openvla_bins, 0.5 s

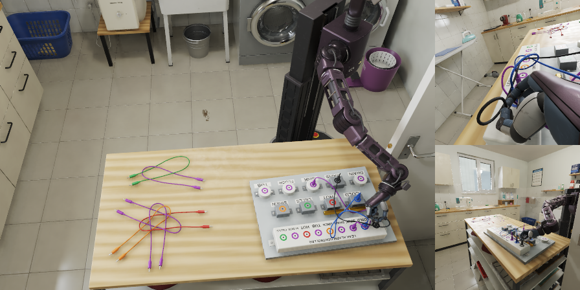R 587 285 1453, 9 100 -4, -100 9 0, 0, tips 15 30 90, 16 44 92, 5 37 53, -8 35 48, -18 34 43. Base. Camera 1427, -3 -61 -79

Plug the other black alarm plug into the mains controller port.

128 133 134 128 128 127 0 128 131 126 129 125 126 128 128 128 127 129 127 128 129 127 128 128 128
